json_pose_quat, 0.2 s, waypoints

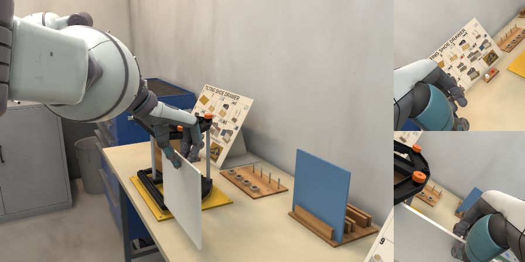R 621 -249 229, 13 1 -99, 99 2 13, 1, tips 22 47 153, 34 68 154, 9 67 154. L 620 477 336, 0 0 -100, -97 26 0, 20, tips 21 -38 153, 34 -78 155, 9 -78 154. Base. Camera 330 -981 547, 40 87 -30, 91 -42 -1
{"right": {"position": [0.621, -0.249, 0.229], "rotation": [0.044, 0.699, 0.712, 0.049], "gripper": 0.001, "thumb": [0.022, 0.047, 0.153], "index": [0.034, 0.068, 0.154], "middle": [0.009, 0.067, 0.154]}, "left": {"position": [0.620, 0.477, 0.336], "rotation": [0.000, -0.610, 0.792, 0.000], "gripper": 0.020, "thumb": [0.021, -0.038, 0.153], "index": [0.034, -0.078, 0.155], "middle": [0.009, -0.078, 0.154]}, "base": [0.000, 0.000, 0.000]}

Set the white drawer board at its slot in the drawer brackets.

{"right": {"position": [0.620, -0.244, 0.229], "rotation": [0.043, 0.699, 0.712, 0.049], "gripper": 0.000, "thumb": [0.024, 0.067, 0.146], "index": [0.032, 0.058, 0.151], "middle": [0.008, 0.059, 0.150]}, "left": {"position": [0.620, 0.476, 0.336], "thumb": [0.021, -0.038, 0.154], "middle": [0.009, -0.079, 0.154]}}
